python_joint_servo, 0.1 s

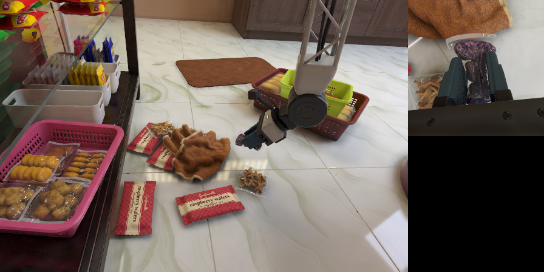R joints 20 74 36 76 4 -44 1, 699 -259 83, 56 -25 -79, -41 -91 0, 27. Camera 942 322 532, -14 -79 -60, -99 12 8
arm.servo_j([0.354, 1.283, 0.635, 1.324, 0.061, -0.764, 0.013])
arm.gripper.move(0.027)

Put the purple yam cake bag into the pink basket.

arm.servo_j([0.341, 1.231, 0.638, 1.359, 0.050, -0.749, 0.010])
arm.gripper.move(0.026)
